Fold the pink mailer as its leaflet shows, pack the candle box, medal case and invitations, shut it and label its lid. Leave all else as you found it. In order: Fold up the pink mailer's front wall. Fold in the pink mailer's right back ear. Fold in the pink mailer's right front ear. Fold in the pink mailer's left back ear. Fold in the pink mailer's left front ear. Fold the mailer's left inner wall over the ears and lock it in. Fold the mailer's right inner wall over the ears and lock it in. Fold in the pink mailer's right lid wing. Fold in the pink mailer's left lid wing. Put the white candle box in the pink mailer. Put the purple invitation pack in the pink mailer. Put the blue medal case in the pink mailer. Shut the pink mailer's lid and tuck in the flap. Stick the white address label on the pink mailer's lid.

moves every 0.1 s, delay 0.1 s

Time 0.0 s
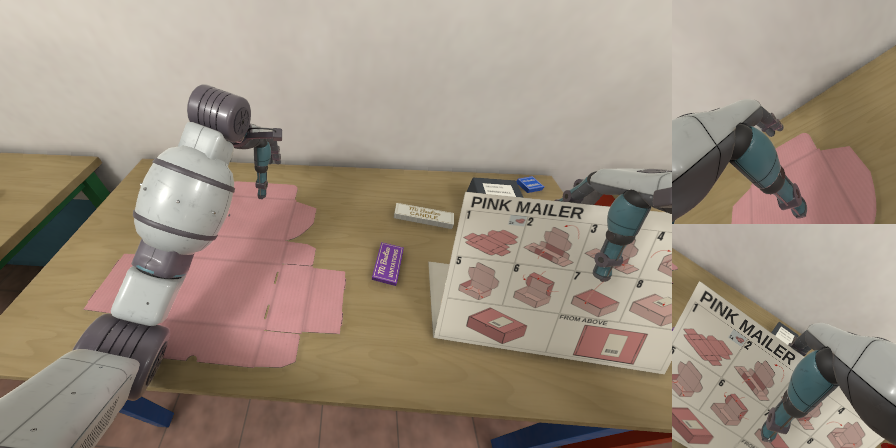C547 R607594331500600499507501600119t521487652i530630654m506630654e673553212 L458618403500600499493500400119t521514652i530370654m506370654e414625292 E504547

hold
R500497500 L500497500
R500491500e500495500 L500491501e501492500
R500483500501500500500e499490499 L500482501501500500500e502483499
R500476500e498486499 L500474501e502476499
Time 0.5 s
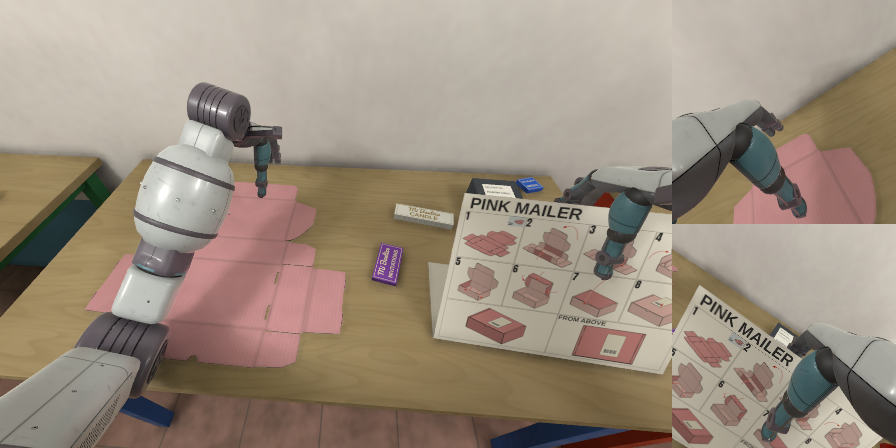C547 R607594331500600500507500600119t521487652i530630654m506630654e673554213 L458617404500600500493500400119t521514652i530370654m506370654e414626292 E504547

R500473499e498485500 L500471500e503474500
R500471500e498485501 L500469500e503472501
R501474501501500500500e498486500 L500473500501500500500e502473498
R501475501e497487500 L500475500e501474497
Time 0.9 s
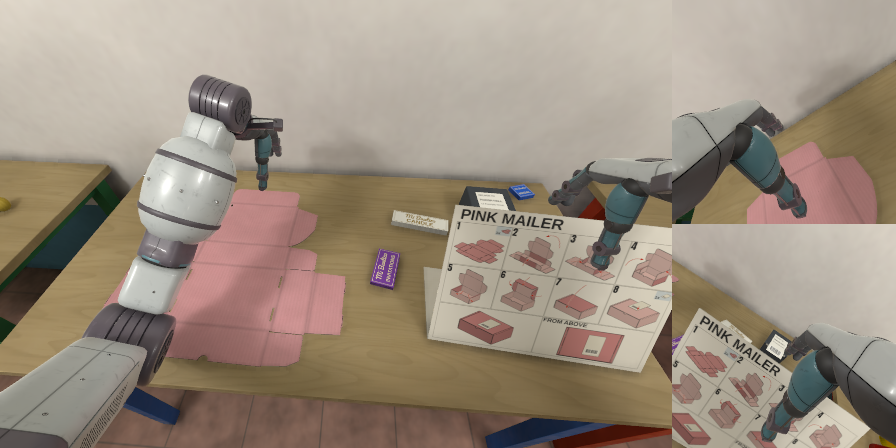C547 R607592335500600501507499600119t521487652i530630654m506630654e673559217 L458615408500600501493501400119t521514652i530370654m506370654e416625297 E504547

R500478500e497488500 L500478500e502474496
R499478499e497488500 L500477501e502473496
R500480499e496488499 L500479500e502473495
R501478500e496488500 L500477500e502472495
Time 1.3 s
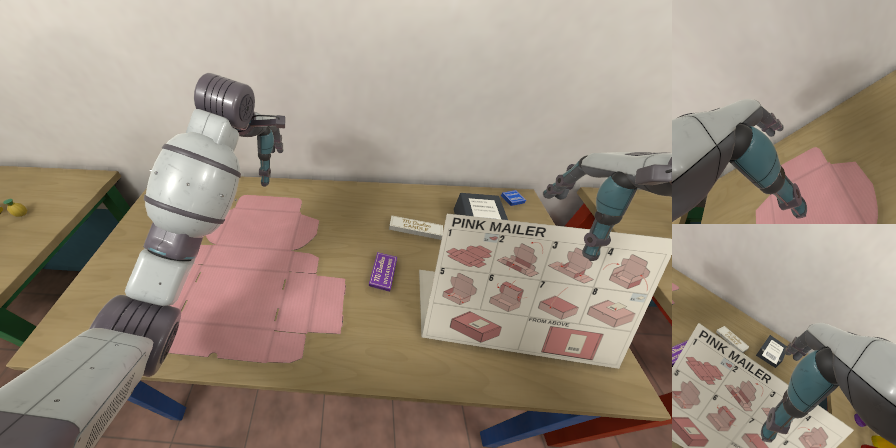C547 R607593341500600502507498600119t521487652i530630654m506630654e672564222 L459616414500600502493502400119t521514652i530370654m506370654e417625301 E504547

R500478500e495489500 L500478500e502472493
R500480500e495489499 L500480500e502472492
R500483500e494491499 L500484499e503473490
R500488499e493494499 L500490499e504475489
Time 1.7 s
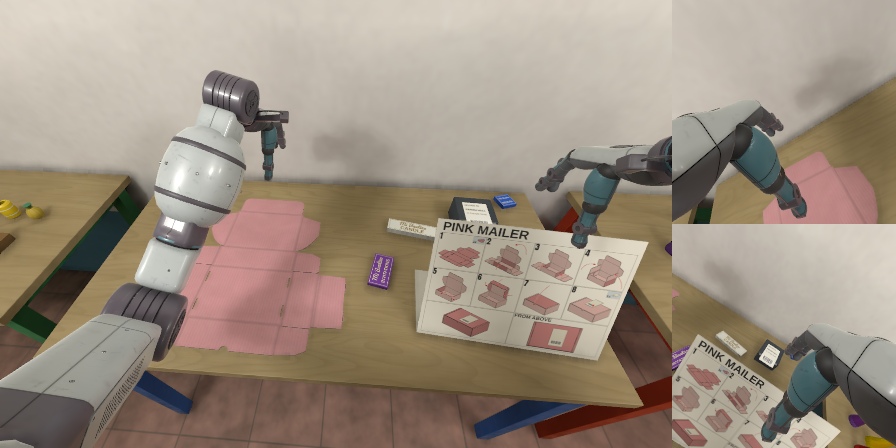C547 R608596349499600501507499600119t521487652i530630654m506630654e671570230 L459618422500600502493502400119t521514652i530370654m506370654e418624307 E504547

R500494499499500500500e492497499 L500497499499500500500e504478488
R500503500498500500500 L500507498498500500500e503490491
R500505500 L500509498
R500505500
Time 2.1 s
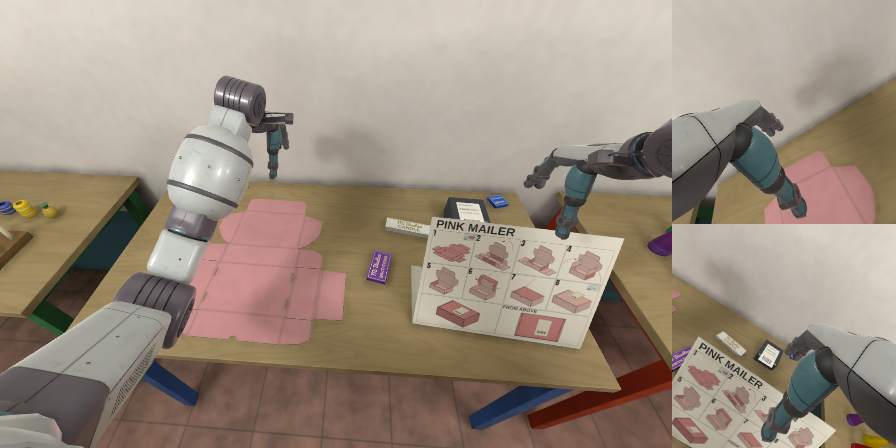C547 R609602358499600499507501600119t521487652i530630654m506630654e669576238 L460625430501600500493500400119t521514652i530370654m506370654e420623311 E504547

L500494502
hold
hold
R500499500 B500501500
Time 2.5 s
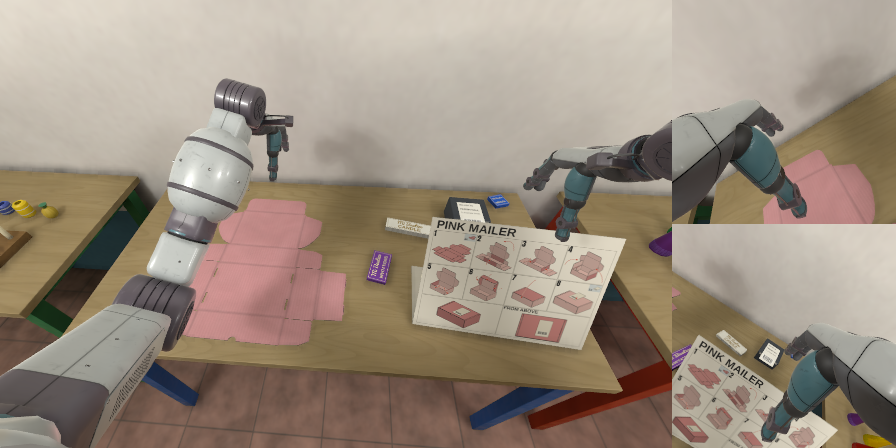C547 R608602357500600499507501600119t521487652i530630654m506630654e669576237 L460626429500600499493500400119t521514652i530370654m506370654e420623310 E504547

B499504500
B499508500
B499512500
B498515499
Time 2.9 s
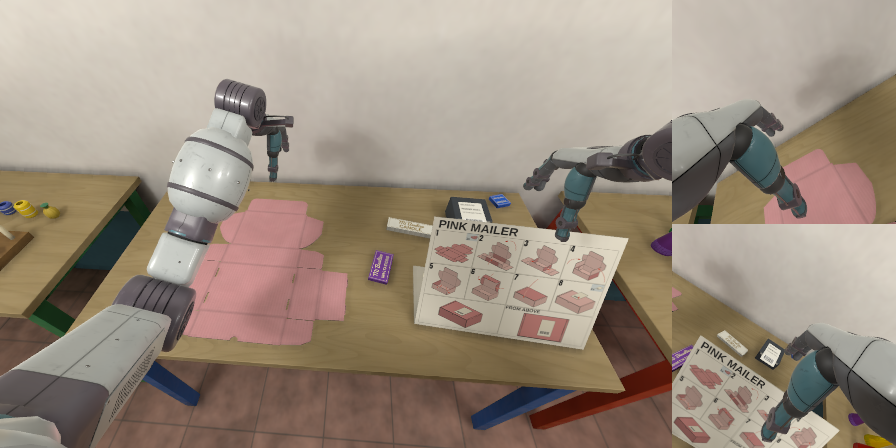C547 R608602357499600499507501600119t521487652i530630654m506630654e669576237 L460625429500600500493500400119t521514652i530370654m506370654e420623310 E504547

B497518499
B497521499
B497524499
B497527499
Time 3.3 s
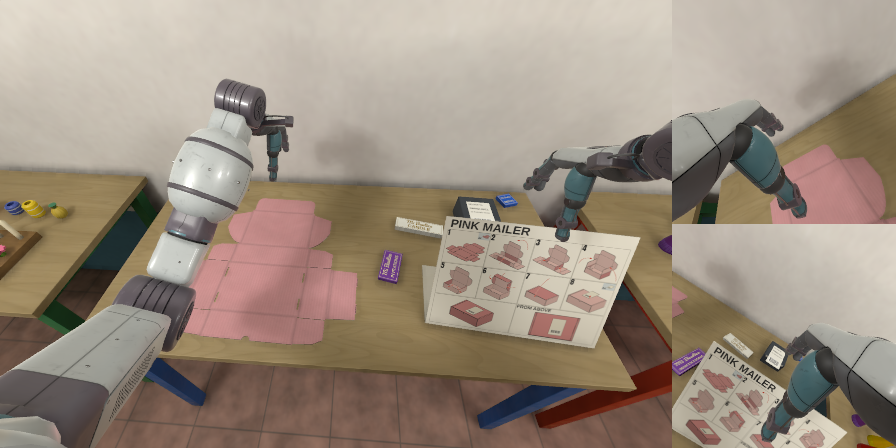C547 R608602357500600500507500600119t521487652i530630654m506630654e670576237 L460625429500600500493500400119t521514652i530370654m506370654e421623310 E504547

B496530499
B496532499
B495534499
B495536499
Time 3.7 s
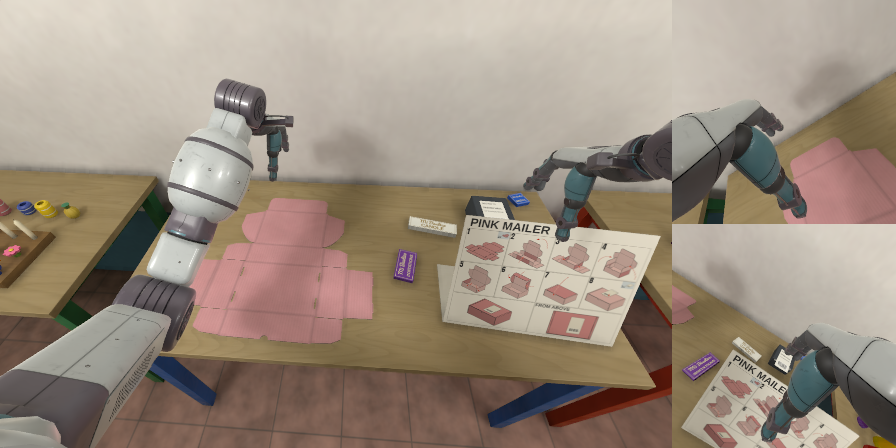C547 R608602357500600500507500600119t521487652i530630654m506630654e670576237 L460625429500600500493500400119t521514652i530370654m506370654e422623310 E504547

B495537499
B495538499
B495540499
B495540499
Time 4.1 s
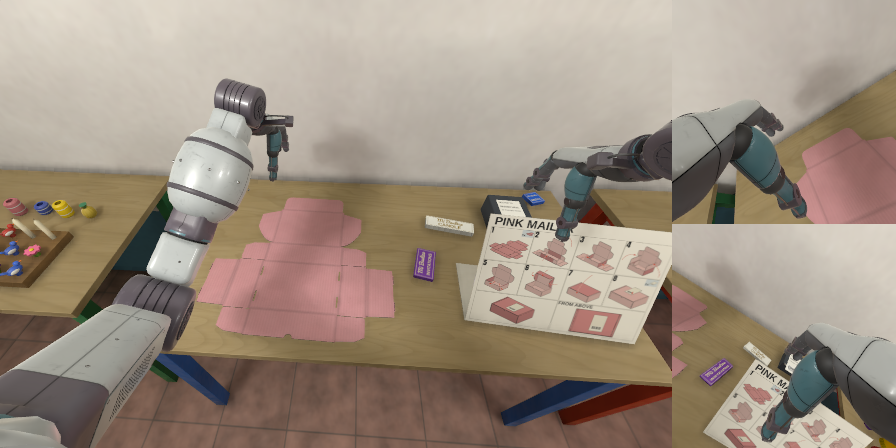C547 R608602357500600500507500600119t521487652i530630654m506630654e671576237 L460625429500600500493500400119t521514652i530370654m506370654e422623310 E504547

B495540499
B495540499
B495540498
B495539498
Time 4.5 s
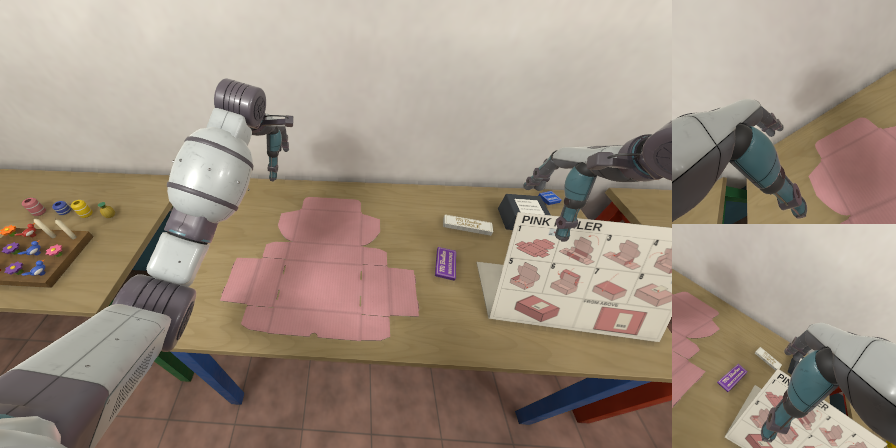C547 R608601357500600500507500600119t521487652i530630654m506630654e671576237 L460625429500600500493500400119t521514652i530370654m506370654e422623310 E504547

L500500500 B495538499
B495537499
B495535499
B495533499
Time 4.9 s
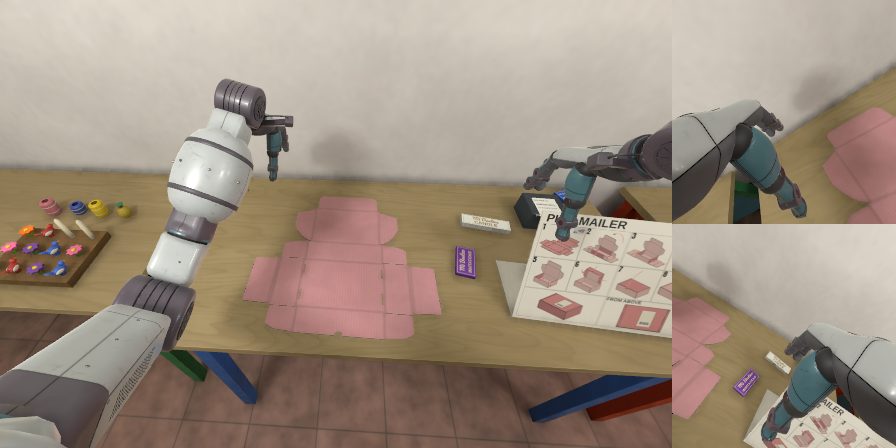C547 R609601357500600500507500600119t521487652i530630654m506630654e671576237 L460625429501600500493500400119t521514652i530370654m506370654e422623310 E504547

B496530499
B496528499
B497525499
B497523499
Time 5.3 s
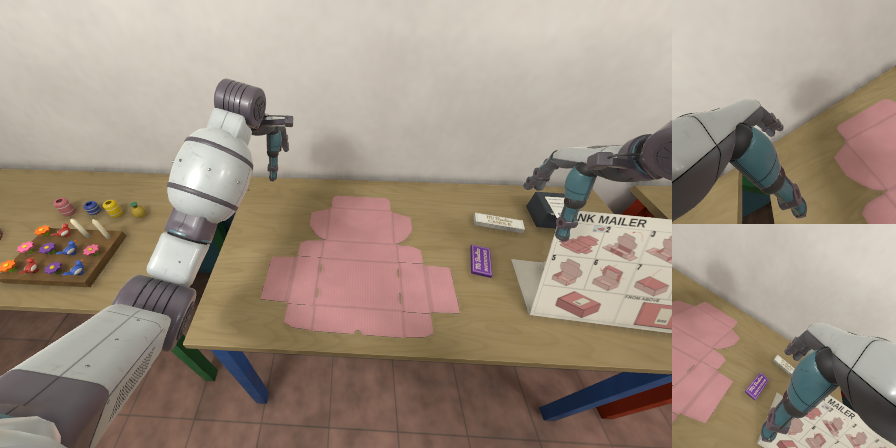C547 R609601357500600500507500600119t521487652i530630654m506630654e670576237 L460625429501600500493500400119t521514652i530370654m506370654e422623310 E504547

B498520499
B498516500
B498513500
B498509500
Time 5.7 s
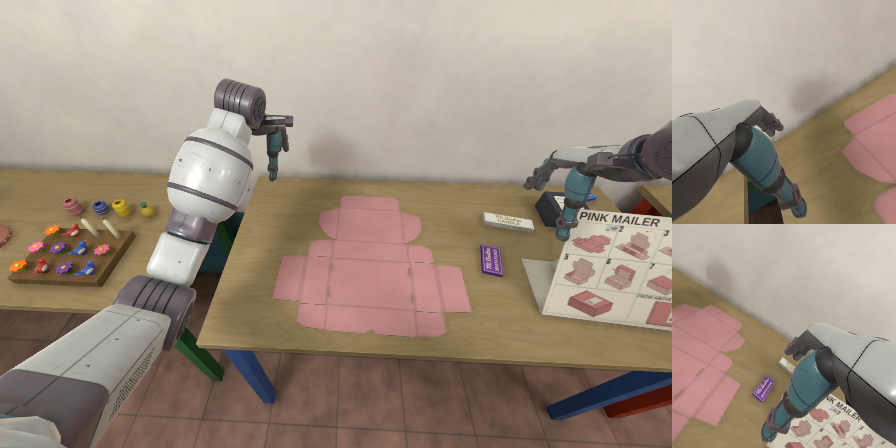C547 R609601357500600500507500600119t521487652i530630654m506630654e670576237 L460625429501600500493500400119t521514652i530370654m506370654e421623310 E504547

B499506500
hold
hold
hold
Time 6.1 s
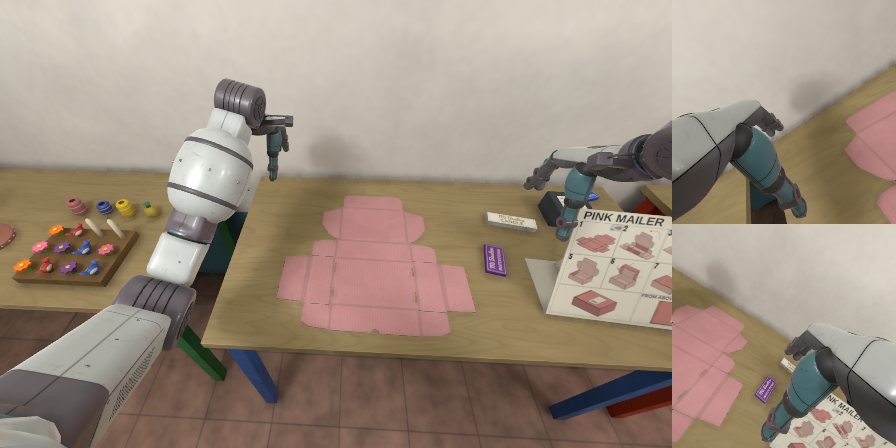C547 R609601357500600500507500600119t521487652i530630654m506630654e669576237 L460625429501600500493500400119t521514652i530370654m506370654e420623310 E504547

E492504
E473514
E451525
E443530
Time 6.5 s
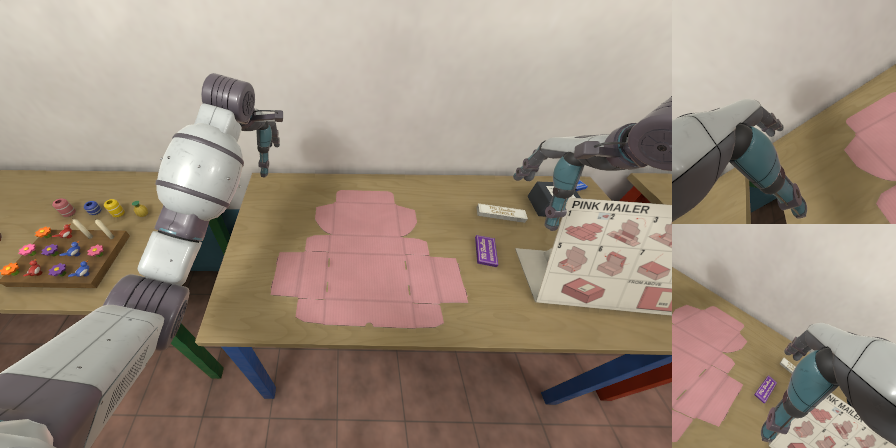C549 R601601363500600500501500600119t521487652i530630654m506630654e668576247 L449625427500600500498500400119t521514652i530370654m506370654e416623305 E501549

E456523
hold
hold
hold
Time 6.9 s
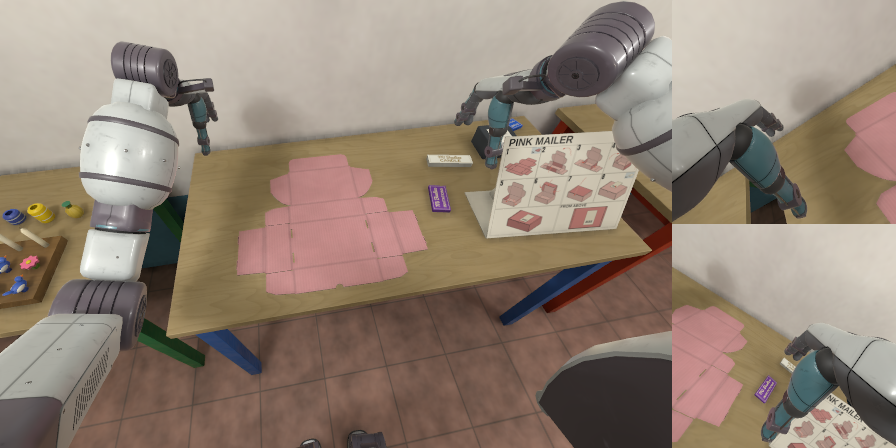C554 R576599379500600500483500599119t521487652i530630654m506630654e662574277 L415623415501600500516500401119t521514652i530370654m506370654e404621290 E491554

hold
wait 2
Lt514496501i501491496m500506500
Lt517493501i502492497m500518501
Lt516478503i504493497m499518501
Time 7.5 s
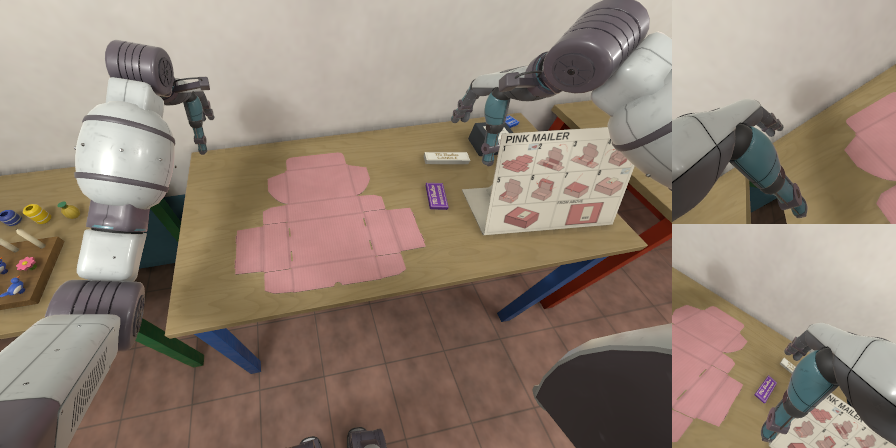C554 R576599380500600500483500599119t521487652i530630654m506630654e662574278 L414623415501600500516500401119t525513652i530369653m506371654e404621290 E491554

Lt509470504i503493497m498510503
Lt505465501i502493496m499517498
Lt503464497m501517498
Lt502465493i501493496m502517497
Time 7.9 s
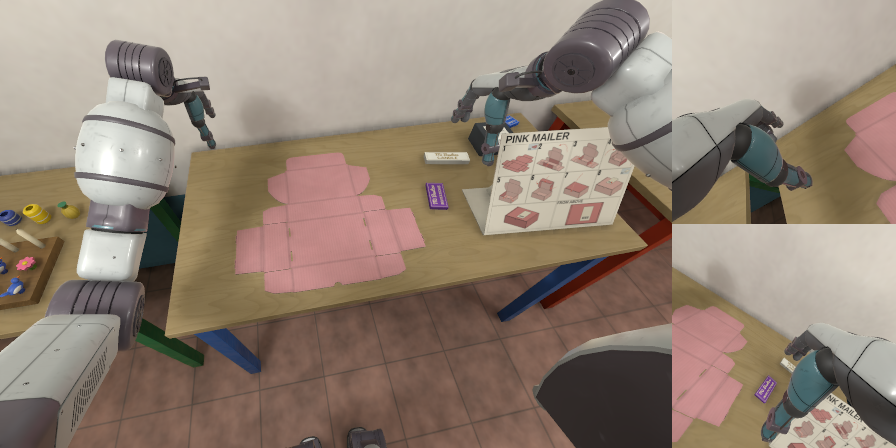C554 R576599380500600500483500599119t521487652i530630654m506630654e662574278 L414623415501600500516500401085t541482656i533363651m504391656e404621290 E491554

Lt501466490i501493497m502517496
Lt501468486i501493496m501516495
Lt500470483i501493496m500516494
Lt500472480i501493496m500515493
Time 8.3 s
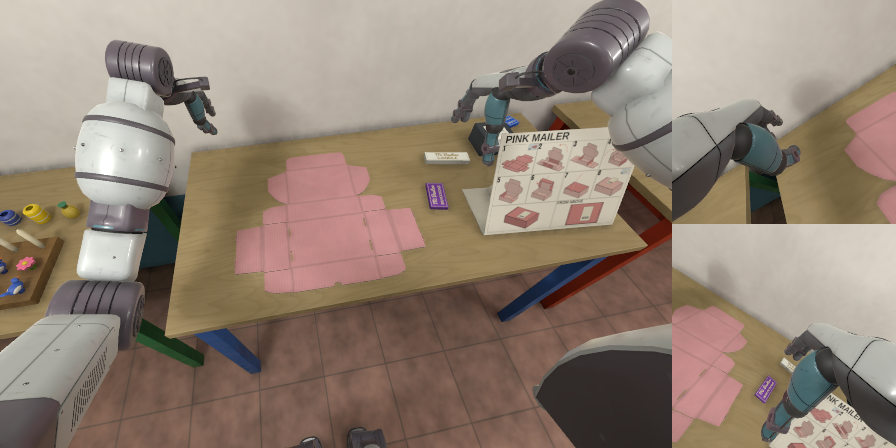C554 R576599380500600500483500599119t521487652i530630654m506630654e662574278 L414623415501600500516500401031t543438646i534359649m507415651e404621290 E491554

Lt500475477m500515492
Lt500479476i500493496m500514492
Ri499500500m500492500 Lt500487482i500493496m500513491
Ri496500500m500468494 Li500493496m501512490
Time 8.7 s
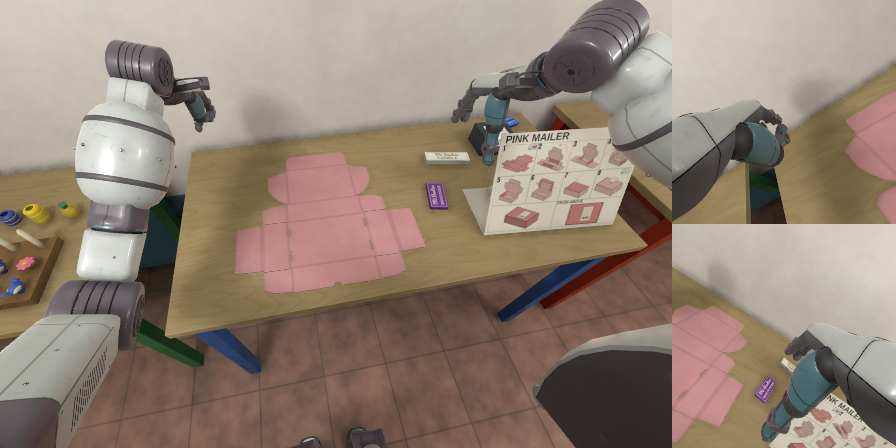C554 R576599380500600500483500599119t521487652i530630654m506630654e662574278 L414623415501600500516500401000t544405619i535356647m506434641e404621290 E491554

Ri493500499m501439471 Li501493496m501512490
Ri493500499m502437446 Li501493496m501511489
Rm502462453 Lt499499499i501493496m500510489
Li501493495m500509488
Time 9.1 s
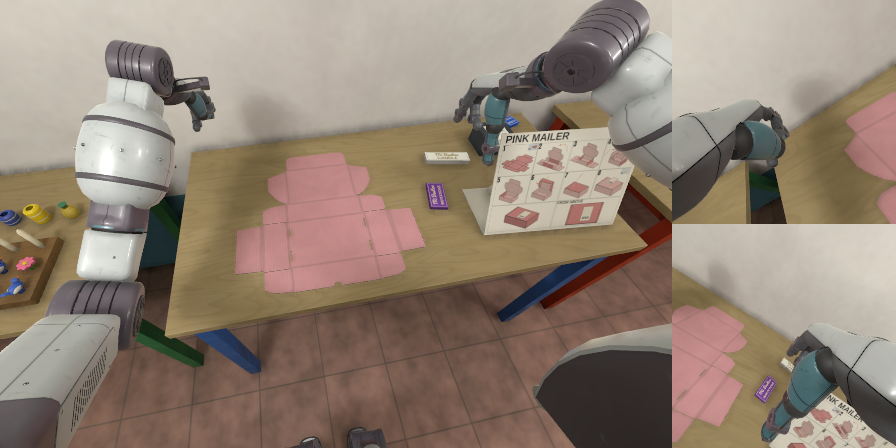C554 R576599380500600500483500599092t521486652i523629653m507567625e662574278 L414623415501600500516500401000t543399609i535348643m507450628e404621290 E491554

Rm501497491 Li500494495m500508488
Rm501499493 Lt500500499i500494494m500507487
Li501493493m500506487
Li501490491m500504490
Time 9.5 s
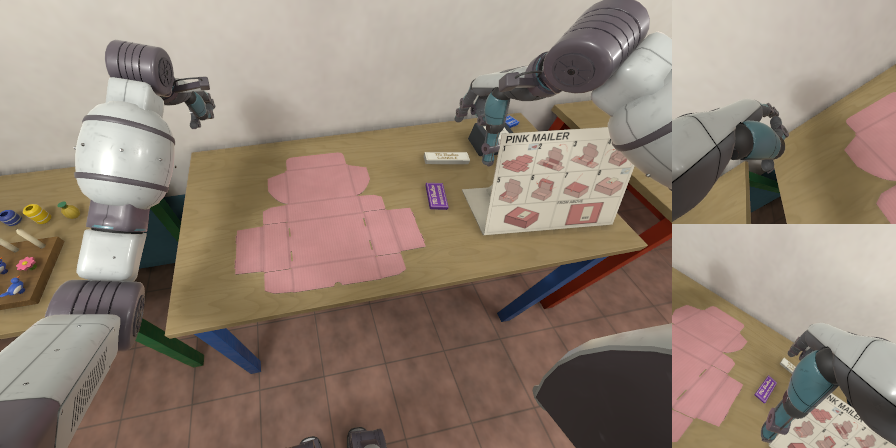C554 R576599380500600500483500599085t521486652i522629653m508554596e662574278 L414623415501600500516500401000t542398608i536341637m508461612e404621290 E491554

Li501487489m500501492
Li501488488m500499494
Lm500499495
Li501495494m500498495
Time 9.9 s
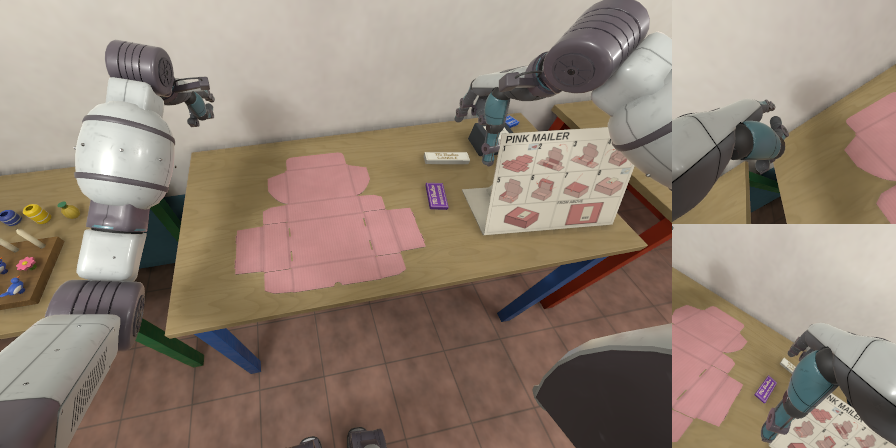C554 R576599380500600500483500599085t521486652i522629653m509554593e662574278 L414623415501600500516500401000t543398607i537325623m508464600e404621290 E491554

Lm500498495
Li501495494m500498496
R499501500t500501500i500493502 Lm500498496
R491517494502500500500t500504501i500489502 L505501496497508502500m500497496
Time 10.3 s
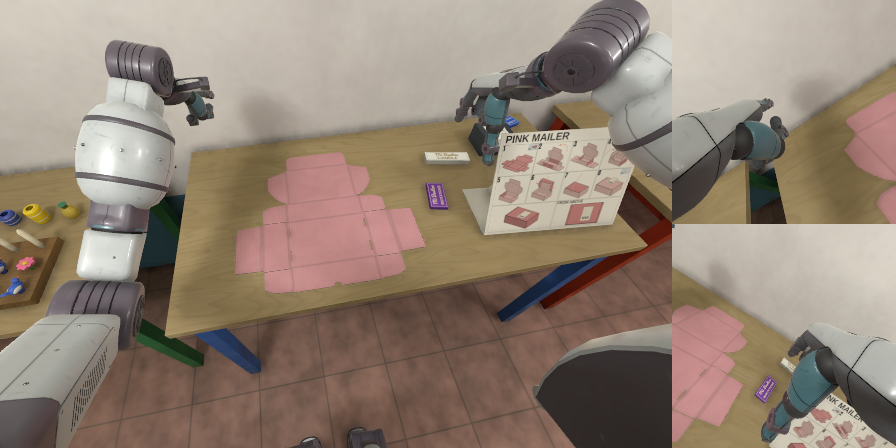C554 R576599380500600500483500599085t521486652i522629653m509554593e662574278 L414623415501600500516500401000t543398607i538321618m508461594e404621290 E491554

R480538487505500501500t500507501i500487501 L510503492492517504500m500497496
R472551483506500501500t500509501i500488500 L513503490490522505500m500497496
R471553482507500501500t500511501i500490500 L514502489489523505500m500497496
R471552482507500501500t500511500i500490500 L514502489489524504500m500497496
